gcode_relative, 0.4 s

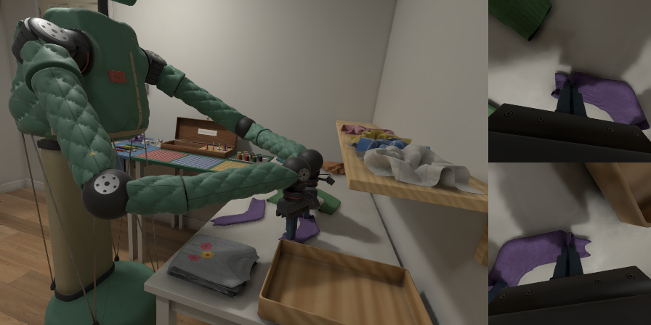R 868 -91 795, 6 -3 -100, -45 -89 0, 3. L 898 83 795, 6 2 -100, 25 -97 0, 3. Base. Camera 931 -849 1213, -29 92 -25, 94 32 8

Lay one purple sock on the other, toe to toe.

T1 G91 G1 X-0.5 Y0.3 Z13.3 A0.0 B0.1 C0.0 S0.0
T2 G91 G1 X-0.7 Y-0.2 Z13.9 A0.0 B0.0 C0.0 S0.4
